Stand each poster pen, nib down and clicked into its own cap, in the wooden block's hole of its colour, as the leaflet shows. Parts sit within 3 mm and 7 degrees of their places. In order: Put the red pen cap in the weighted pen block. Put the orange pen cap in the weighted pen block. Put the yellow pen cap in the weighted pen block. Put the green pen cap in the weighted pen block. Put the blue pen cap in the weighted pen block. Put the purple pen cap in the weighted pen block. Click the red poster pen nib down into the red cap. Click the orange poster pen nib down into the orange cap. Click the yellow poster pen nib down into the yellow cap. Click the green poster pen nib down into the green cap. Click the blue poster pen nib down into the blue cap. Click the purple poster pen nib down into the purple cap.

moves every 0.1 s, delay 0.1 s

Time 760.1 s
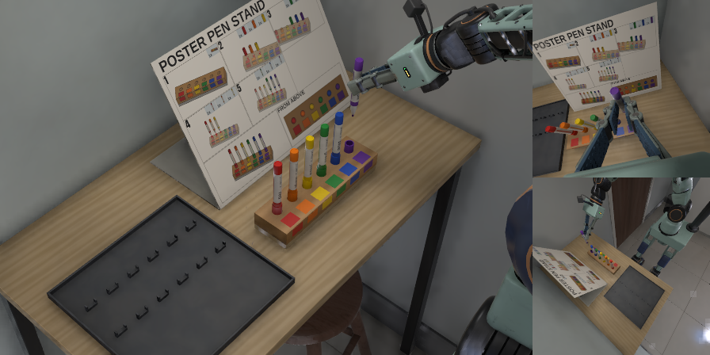C545 R544711516447571547566500575013e594614409

R501528500
R500519500e511509510
R500511499e508506506
R500505499
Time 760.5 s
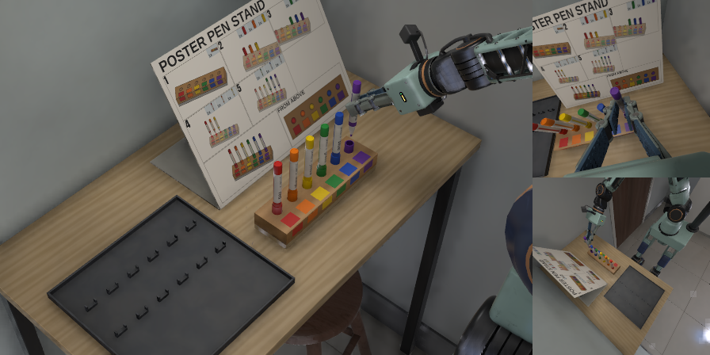C545 R544722516447571547566500575013e600620416

hold
hold
hold
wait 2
R500502501
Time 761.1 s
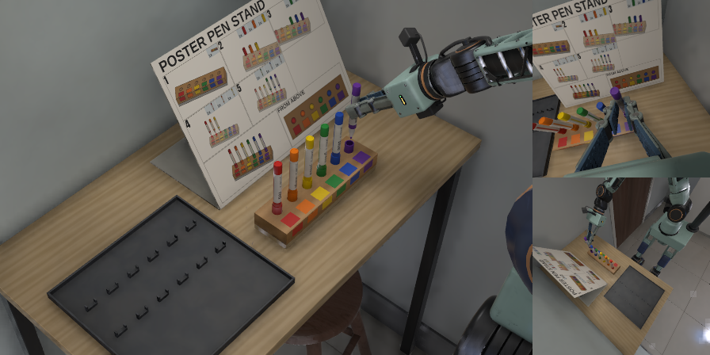C545 R544723516447571547566500575013e600620416

R499504501
R499508500
R499511499
R500514500
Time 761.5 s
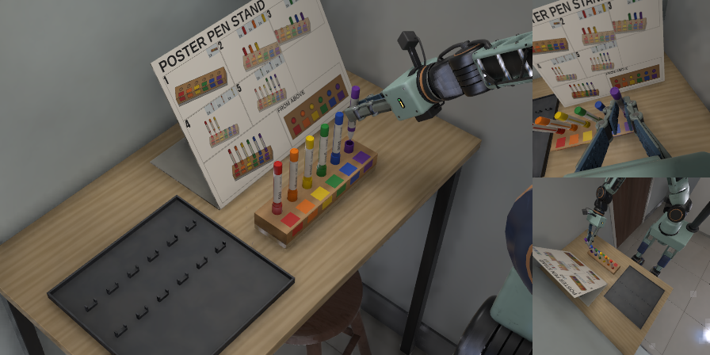C545 R544725516447571547566500575013e601621417

R500514500
R500513500
R500512500
R501510500
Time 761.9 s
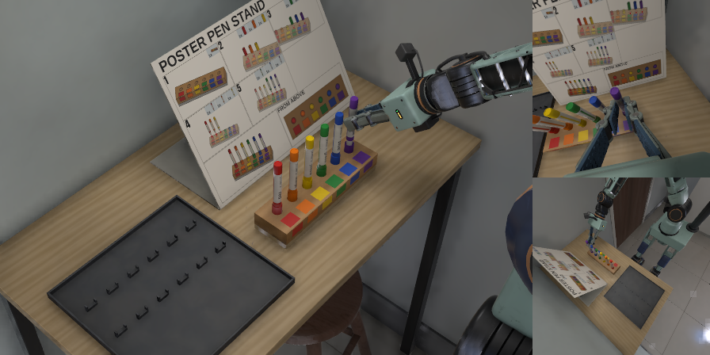C545 R543731516447571547566500575013e604624420

R501509500
R500506500
R500505500
hold
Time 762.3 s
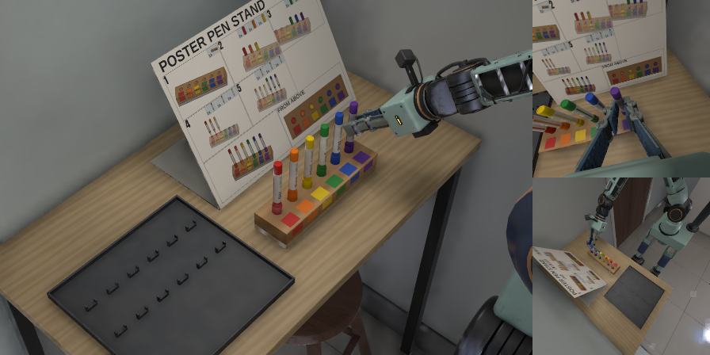C545 R544733516447570547566500575013e607626422

hold
R500503500
R500501500499500499514
hold
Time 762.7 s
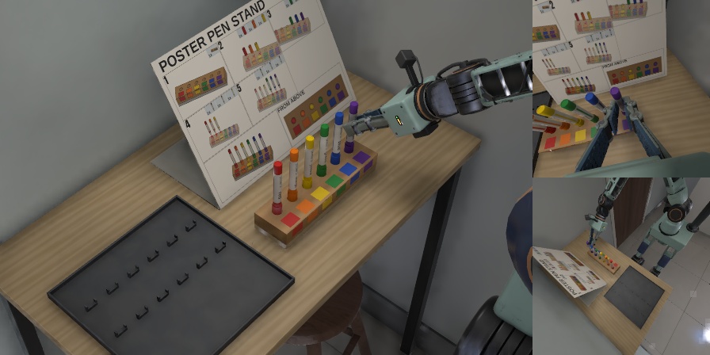C545 R544733516447570547566500575013e607627422

hold
hold
R501499500
R504498497e505500496
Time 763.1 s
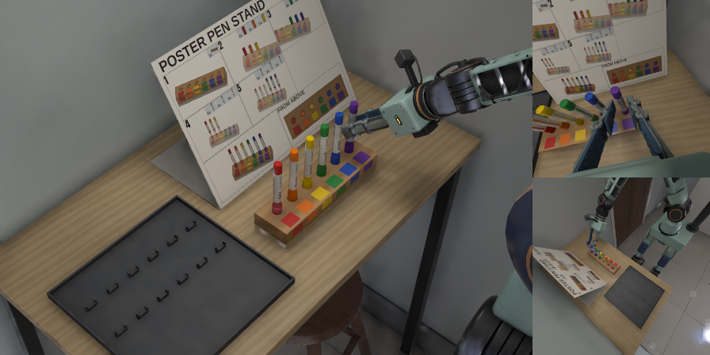C545 R544734516447571547566500575028e606626422

R508496494
R514490488
R519483483500500500540
R524475478500500500540
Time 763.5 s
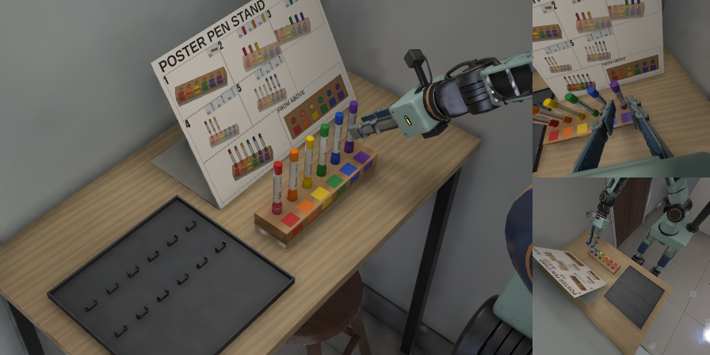C545 R549729511448571547566499575029e607622415

R526470477500500500540
R524471478500500500540e490480464
R521473481500499501529
R515480486
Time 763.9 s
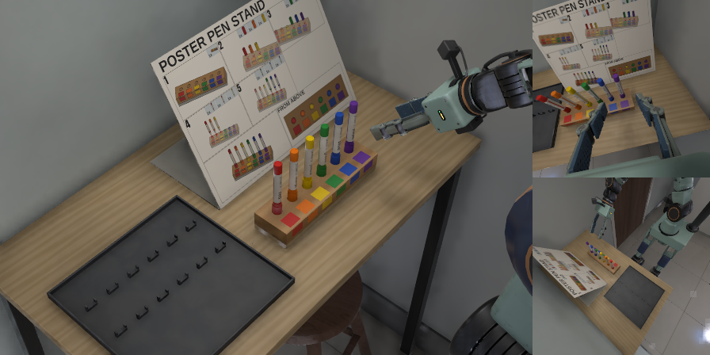C545 R560717502448571548567499574078e603613400

R509488491
R504495496499500500500
hold
hold
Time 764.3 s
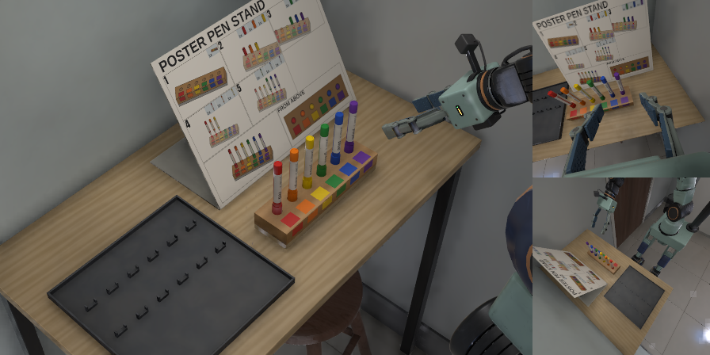C545 R562714499448571547567500575079e600611396

hold
hold
hold
hold
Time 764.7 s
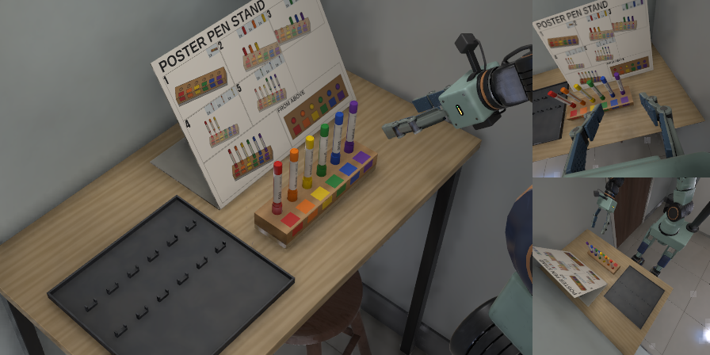C545 R562714499447571547567500575079e600611396

hold
hold
hold
hold
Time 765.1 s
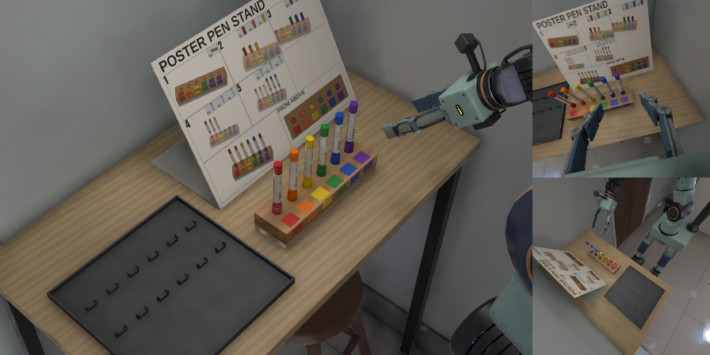C545 R562714499447571547567500575079e600611396

done
